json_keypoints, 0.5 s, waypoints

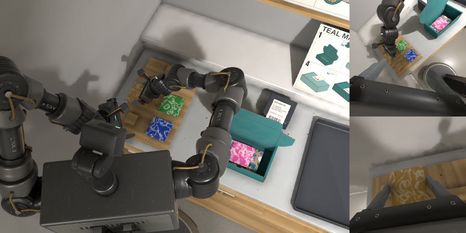R 589 -54 106, 30 55 -78, 88 -48 0, 94. L 338 -33 380, 38 -42 -82, -92 -13 -36, 110. Base. Camera -246 -210 1574, 43 1 -90, -9 -99 -5
{"right": {"points": [552.8, -119.8, 199.3, 539.3, -26.8, 105.5, 639.2, -81.7, 105.9]}, "left": {"points": [292.2, 17.1, 478.9, 278.0, -41.6, 356.5, 398.0, -24.4, 403.3]}, "base": [0.0, 0.0, 0.000]}

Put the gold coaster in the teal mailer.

{"right": {"points": [518.4, -109.9, 210.7, 508.0, -18.6, 117.1, 601.1, -69.6, 117.2]}, "left": {"points": [292.2, 17.2, 479.0, 278.0, -41.6, 356.7, 398.0, -24.4, 403.5]}}
